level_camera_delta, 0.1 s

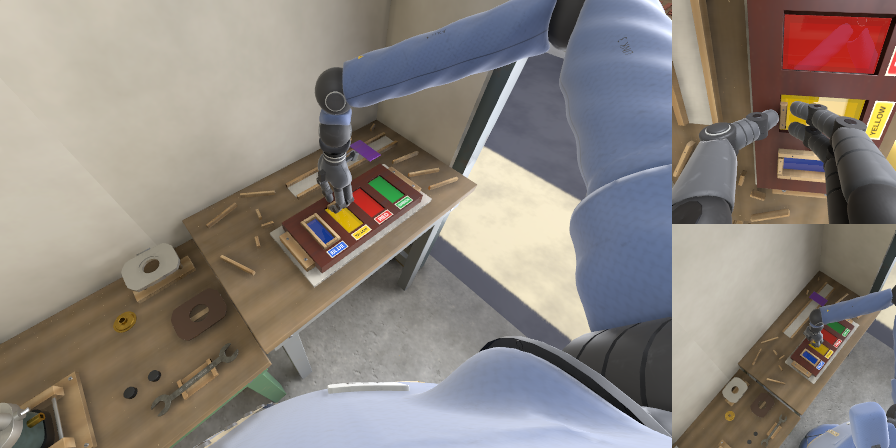R -10 673 591, -3 100 5, 62 6 -78, 13, tips 0 -19 177, 15 17 178, -15 17 178. Base. Head -13 53. Camera 743, 0 80 60, 100 0 0

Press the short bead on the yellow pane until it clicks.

R499497501495499497501t500500500i500500500m500499500 B500500500 E500499
